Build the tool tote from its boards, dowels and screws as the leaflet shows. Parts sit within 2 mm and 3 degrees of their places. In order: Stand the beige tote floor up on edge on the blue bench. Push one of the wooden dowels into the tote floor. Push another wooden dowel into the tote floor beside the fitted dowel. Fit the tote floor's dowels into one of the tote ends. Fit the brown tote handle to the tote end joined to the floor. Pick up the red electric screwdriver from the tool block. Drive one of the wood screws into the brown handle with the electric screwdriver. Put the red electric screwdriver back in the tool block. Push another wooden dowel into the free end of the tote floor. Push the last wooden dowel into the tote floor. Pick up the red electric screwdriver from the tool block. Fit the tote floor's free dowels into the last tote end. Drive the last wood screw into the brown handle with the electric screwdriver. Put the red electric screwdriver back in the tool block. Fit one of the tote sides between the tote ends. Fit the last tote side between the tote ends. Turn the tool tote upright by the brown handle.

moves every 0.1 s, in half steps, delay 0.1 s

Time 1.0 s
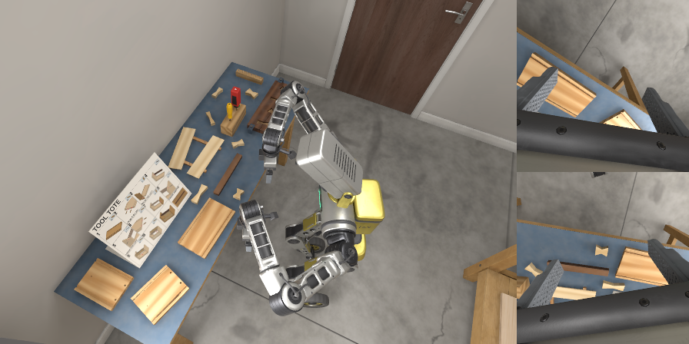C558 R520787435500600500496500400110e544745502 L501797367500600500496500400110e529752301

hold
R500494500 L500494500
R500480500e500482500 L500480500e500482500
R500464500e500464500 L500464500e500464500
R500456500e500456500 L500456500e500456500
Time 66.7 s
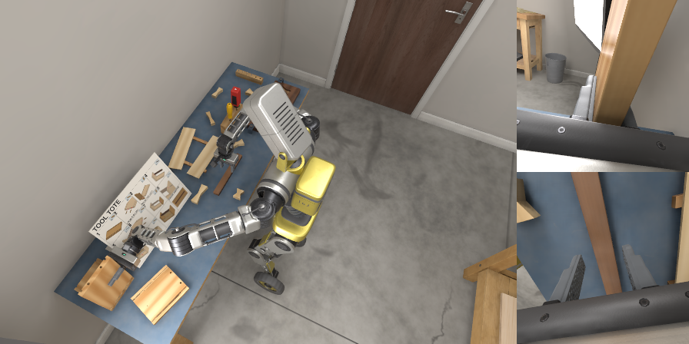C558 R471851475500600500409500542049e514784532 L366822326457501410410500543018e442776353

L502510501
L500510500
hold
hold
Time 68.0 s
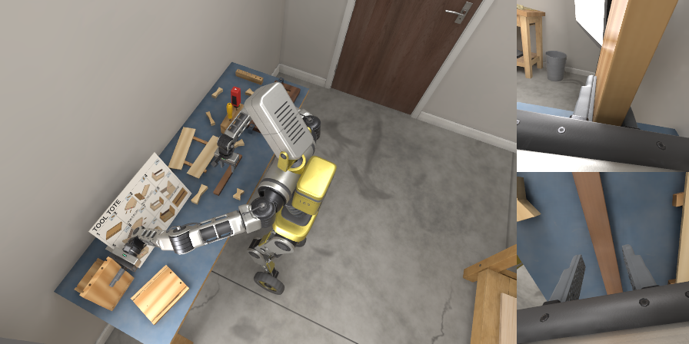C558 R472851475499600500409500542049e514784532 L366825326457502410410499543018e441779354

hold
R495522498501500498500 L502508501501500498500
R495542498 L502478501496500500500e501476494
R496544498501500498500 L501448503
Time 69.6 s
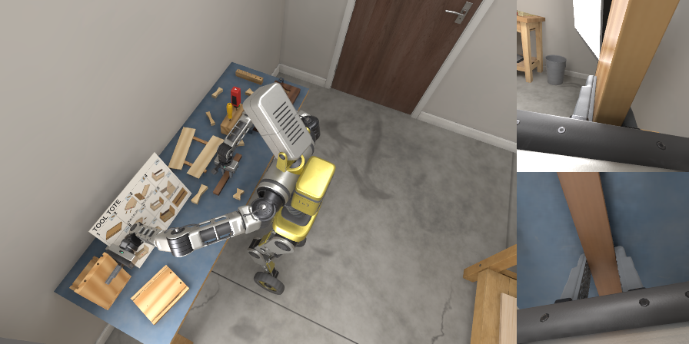C558 R471866475501600500409501542032e514792529 L366815326457501410410500543018e442772351

hold
hold
R500500500
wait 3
R500472500 L526464492495498482500
R499444502497502501500 L549432482486494463500e533456434
R502434505492504508500 L561418476484494458500
R502440510485506513500 L557424479484494458500
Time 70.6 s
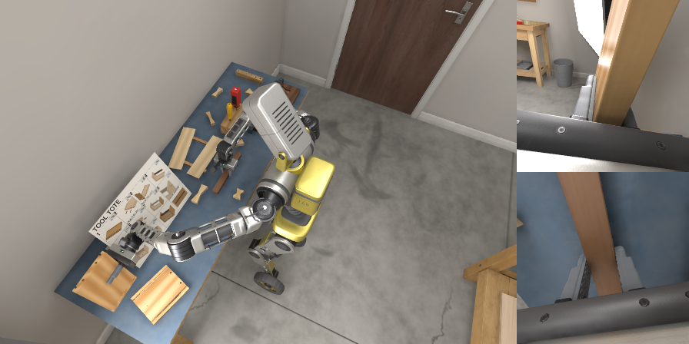C558 R471858475500600499410500543032e515787532 L373806323459504409411520540018e448764339

R498442514478508521500 L551432489489498460500e544482441
R496444518472510525500 L547442497495500463500e544492445
R498444519472510525500 L540454502503504469500
R498444519472510525500 L531468514510506472500
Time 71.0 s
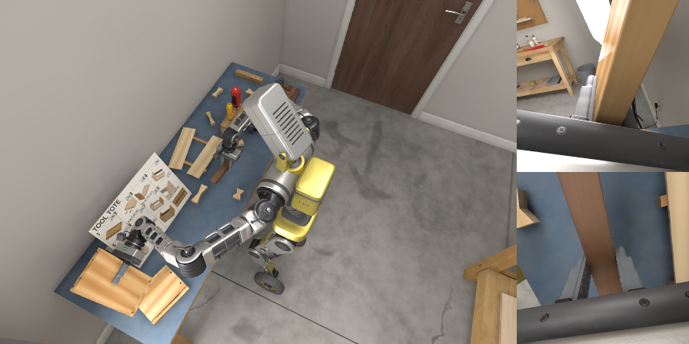C558 R470845478483597482413494549032e530784543 L384793321462511408422549538018e458761328

R498444519469512526500 L522484525521508477500
R497444521469512526500 L518496534529510480500
R499442522471510527500 L514508543536512483500
R500442520472510525500 L511518549540512485500
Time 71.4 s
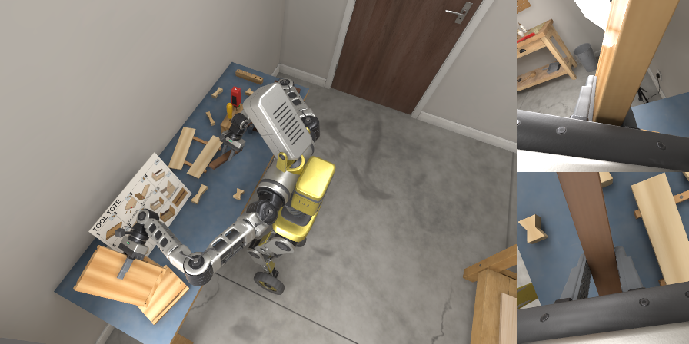C558 R470834482465587465419490557032e544783548 L388790326461532414433554551018e461761324

R497442521472512525500 L516522553541510485500
R497442521471512527500 L525522557541510481500
R499440522471510527500 L534522561538506478500
R499440522471510527500 L544524565537504475500
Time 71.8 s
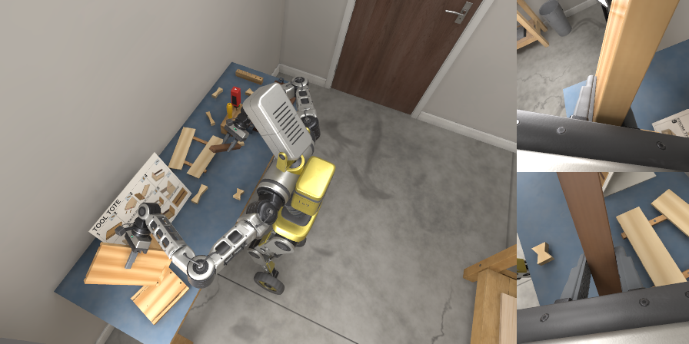C558 R470820487444566450427489567032e565782551 L393796339462566435446541573018e463761322

R499440522471510527500 L553528569536502472500
R501438522469510526500 L561528570536500468500e498490504
R500436524469510526500 L569526572535498465500e495490507
R500438524471510527500 L573526573535498465500e496496505
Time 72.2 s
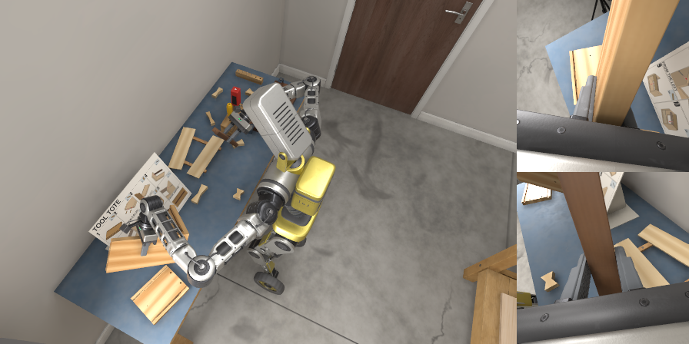C558 R470806492429541443435491575032e577780549 L405803354478588457454530584018e463760323

R500440524472512525500 L571526573535498465500e496498505
R502440525472510525500 L569524572533498464500
R502440525472510525500 L569522572532498466500
R502442525474510525500 L570522570532498466500
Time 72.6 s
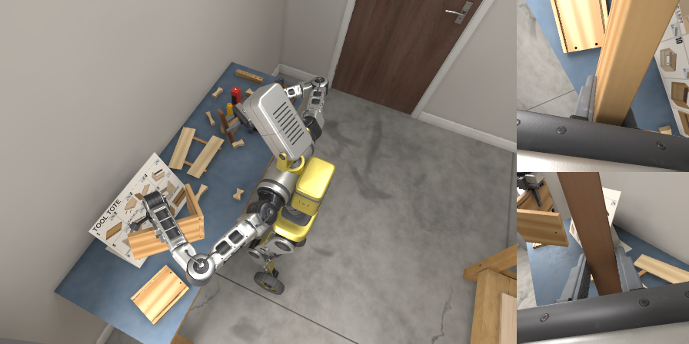C558 R470793498419514443442497582032e585781547 L420809370503598481459519589018e462760324

R502458516481508518500 L570520570535498465500
R499482506 L571520573536500463500
L572520575537498461500
L572518575537498461500e493508506
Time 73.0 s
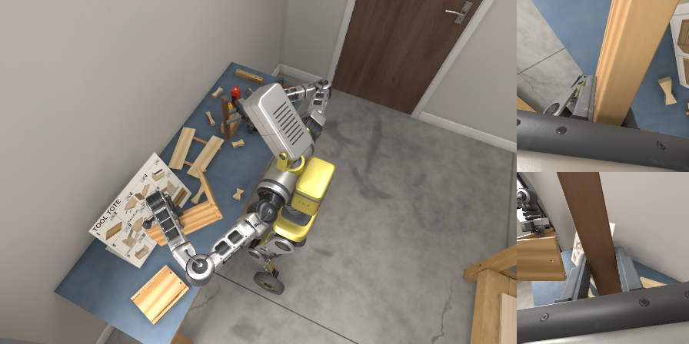C558 R470786501415500447447500585032e587782547 L435814386528596505461506592018e461763324

L571514573535498461500e493506506
L569512572533496460500e490508509
L566508568531496459500e485510513
L561504566529496458500e481512518
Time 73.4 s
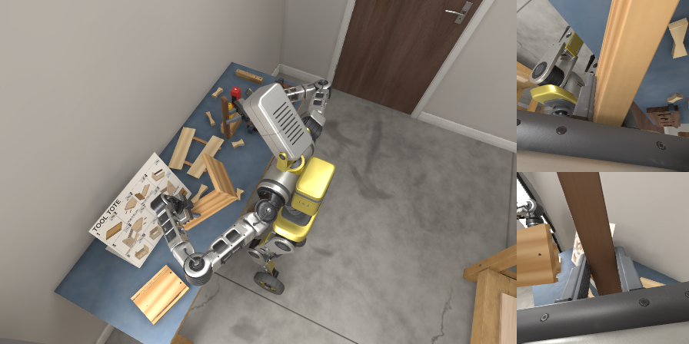C558 R470786501415500447447500585032e587782546 L450817402553580528459495591018e459764326

L555500564527494457500e480512520
L551496562526494457500e475516528
L549492558523494453500e473518532
L546488555521494452500
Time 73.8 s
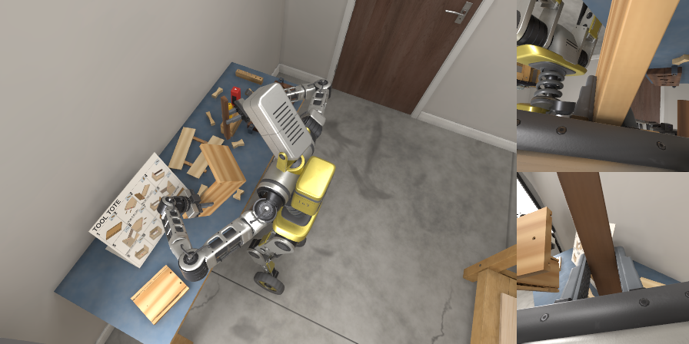C558 R470786501415500447447500585032e586782547 L460817414570557542454491589018e455766330

L542486553520496454500
L540484553520496454500
L538484554518496453500
L536484553517496455500
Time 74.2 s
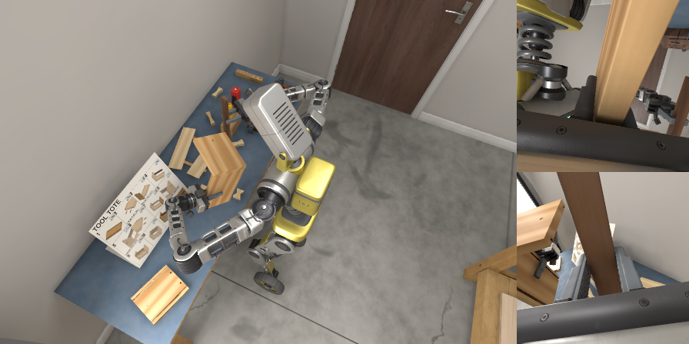C558 R470786501415500447447500585032e586782547 L471814428584518552448496585018e448774340

L526488535512496468500
L511494514506498487500
hold
L501496498503500499500
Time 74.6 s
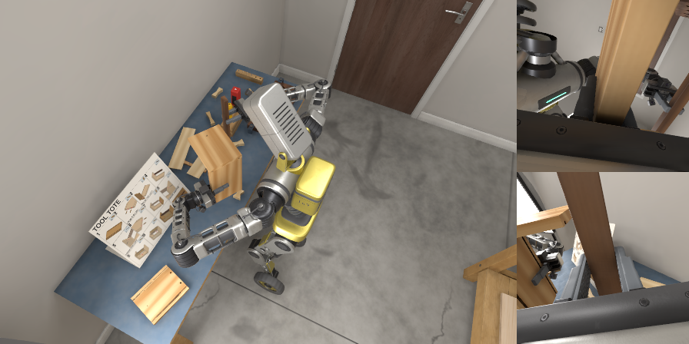C558 R470786501416500447447500584032e586782547 L475813434584498554446501584018e446779344

hold
hold
hold
L500498500504500500500 B500500507
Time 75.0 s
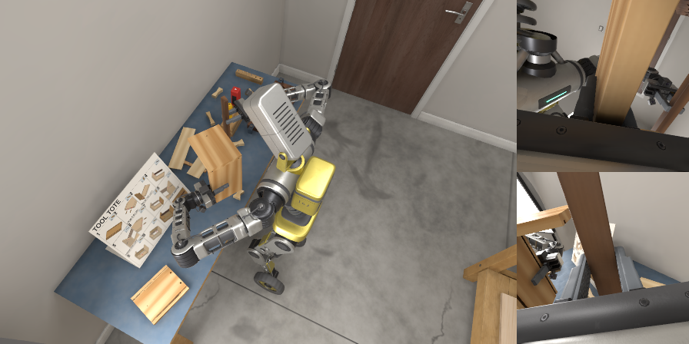C558 R470786501415500447447500585032e586782547 L475813434584498554446501584018e446779343

B500500522
L501498498 B500500540
R499498497 B500500553
B500500558
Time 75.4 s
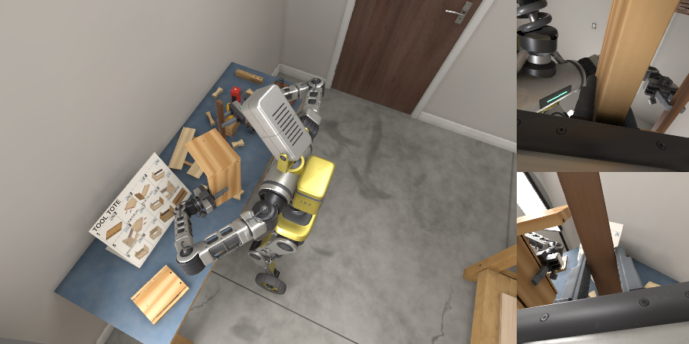C558 R462786492422500438438500578032e573782550 L474813426578497563437500578018e455779333

B500500554
B500500543
B500500525
B500500511
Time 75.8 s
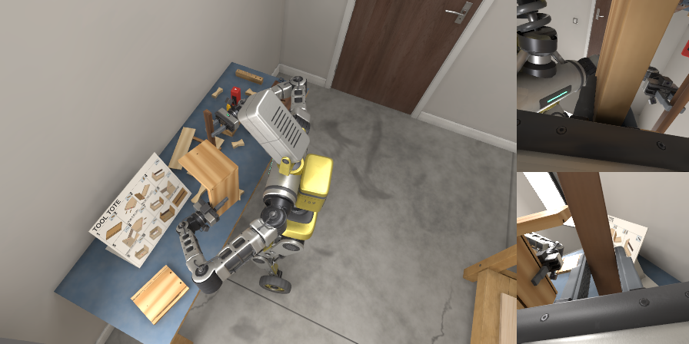C558 R453786479431500428428500569032e555782552 L474813416569497573427500569018e468779321

R503500503 B500500516
R502500501 B500500533
B500500549
B500500556
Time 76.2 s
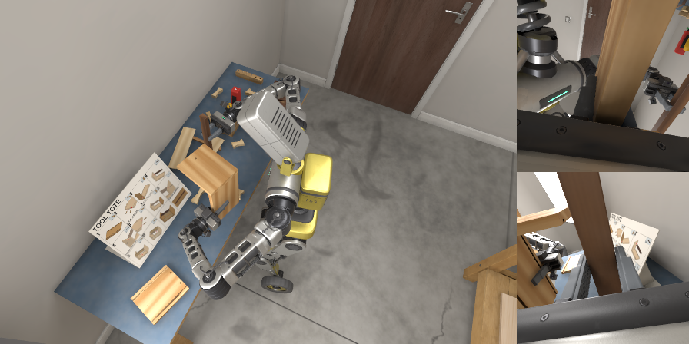C558 R448786471438500422422500562032e544782552 L475813409562497579421500562018e477779314

B500500554
R500498500 B500500545
B500500529
B499500513
